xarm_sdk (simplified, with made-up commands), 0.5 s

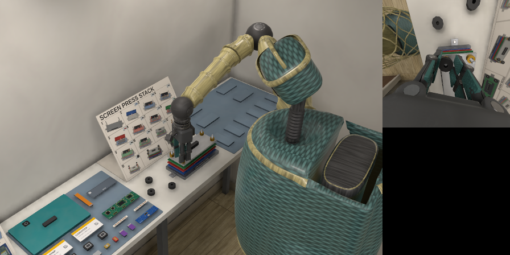R 521 -120 107, 0 0 -100, 87 -48 0, 29. Base. Camera -268 1083 1306, 43 -68 -59, -85 -53 1
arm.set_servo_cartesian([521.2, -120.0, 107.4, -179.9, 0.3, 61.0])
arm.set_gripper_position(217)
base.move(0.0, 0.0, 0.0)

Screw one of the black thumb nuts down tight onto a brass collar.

arm.set_servo_cartesian([521.6, -120.9, 106.2, -180.1, 0.3, 3.0])
arm.set_gripper_position(138)
